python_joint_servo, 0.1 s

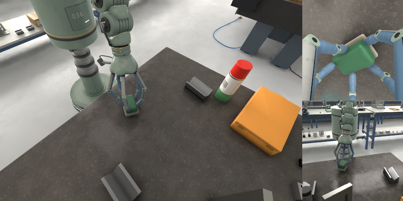R joints 16 25 -3 15 -11 10 -59, 663 -185 53, 27 -18 -95, 54 84 0, 52, tips 0 -27 191, 42 -14 190, 20 28 191, -20 28 191, -40 -13 191. Torso joints 234. Camera 930 -425 550, -34 49 -80, 78 63 6
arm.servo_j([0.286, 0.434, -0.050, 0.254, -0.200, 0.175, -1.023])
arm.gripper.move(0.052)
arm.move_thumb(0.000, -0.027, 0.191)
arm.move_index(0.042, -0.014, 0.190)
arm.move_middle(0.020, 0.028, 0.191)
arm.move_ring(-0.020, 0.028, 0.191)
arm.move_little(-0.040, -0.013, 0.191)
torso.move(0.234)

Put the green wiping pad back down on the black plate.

arm.servo_j([0.253, 0.470, -0.060, 0.182, -0.210, 0.240, -0.936])
arm.gripper.move(0.037)
arm.move_thumb(-0.001, -0.008, 0.185)
arm.move_index(0.019, -0.015, 0.186)
arm.move_middle(0.007, 0.018, 0.187)
arm.move_ring(-0.013, 0.005, 0.185)
arm.move_little(-0.009, -0.013, 0.183)
